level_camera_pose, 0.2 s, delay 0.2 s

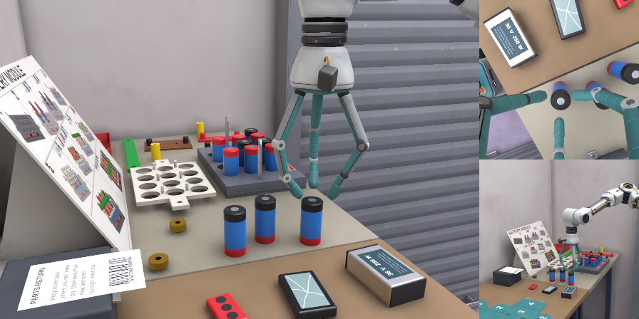R 109 229 556, 0 100 0, -81 0 59, 41, tips 0 -26 199, 23 13 199, -23 14 200. Base. Camera 320, 0 31 95, 100 1 0
R527557389500600500419500559041t500500500i500500500m500500500 B500500500

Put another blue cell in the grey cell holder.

R527563390500600500419500559035t500503500i497499500m504498500
